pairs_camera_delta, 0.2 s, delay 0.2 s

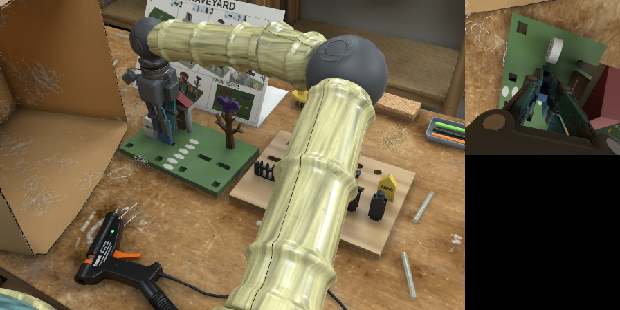R -164 -74 1164, 3 74 67, 56 -57 60, 11. Base. Camera 782, -4 -75 -66

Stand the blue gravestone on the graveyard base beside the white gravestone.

position x=+4 y=+4 z=+1 rotation rx=-0.7 ry=+0.0 rz=+0.0 grip=-5 | base forward=+0 left=+0 turn_left=+0.0
